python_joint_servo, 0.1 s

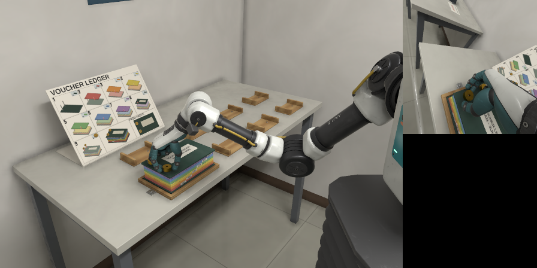R joints 29 23 94 25 -83 -2, 567 -356 92, 0 0 -100, 100 7 0, 30, tips 15 24 124, 24 69 125, 6 69 125, -10 41 65, -22 40 58. Torso joints 333. Base. Camera 403 518 651, 6 -89 -45, -100 -5 -2
arm.servo_j([0.505, 0.397, 1.641, 0.431, -1.449, -0.036])
arm.gripper.move(0.030)
arm.move_thumb(0.015, 0.024, 0.124)
arm.move_index(0.024, 0.069, 0.125)
arm.move_middle(0.006, 0.069, 0.125)
arm.move_ring(-0.010, 0.041, 0.065)
arm.move_little(-0.022, 0.040, 0.058)
torso.move(0.333)
base.move(0.000, 0.000, 0.000)

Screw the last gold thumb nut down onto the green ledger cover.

arm.servo_j([0.587, 0.495, 1.511, 0.810, -1.498, -0.491])
arm.move_little(-0.021, 0.040, 0.058)
